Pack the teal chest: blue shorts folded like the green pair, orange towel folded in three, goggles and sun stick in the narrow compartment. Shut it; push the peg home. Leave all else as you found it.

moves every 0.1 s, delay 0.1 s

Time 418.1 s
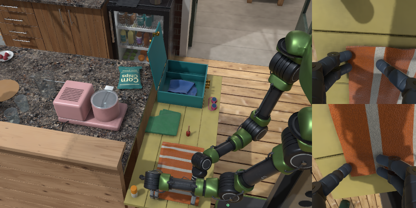C546 R548861436500600499530501595040t500471645i512528647m488528647e625801500 L499861446500600500524500597039t500529645i512472647m488473646e579792413

R501503500 L501503500
R501503500 L501504500
R501503500 L501505500m500499500
hold
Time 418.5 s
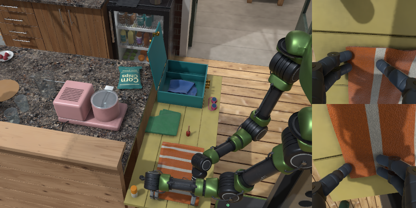C546 R548862436500600500530500595040t500471645i512528647m488528647e625801500 L499862446500600500524500597039t500529645i512472647m488473646e579792413

L501504500500501500500m500499501
R501503501
L501503500
Lt500501501m500498501
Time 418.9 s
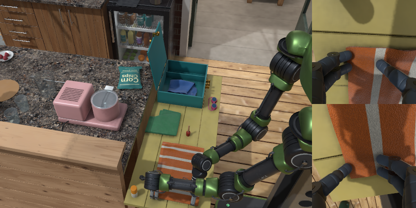C546 R548862436500600500530500595040t500471645i512528646m488528646e625801500 L499862446500600500525500597039t500529645i512472646m488473646e579792413

hold
Rm500499500
Ri500499500 L501502500
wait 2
L501503500m500497500
Rm500499501
hold
Lm500498501
Ri500499501 Lm500498501
hold
Rt500504500i500496500m500495500 Lt500496500i500504500m500503501
Rt500505500i500494500m500494500 Lt500495500i500505500m500505500
Lt500495500
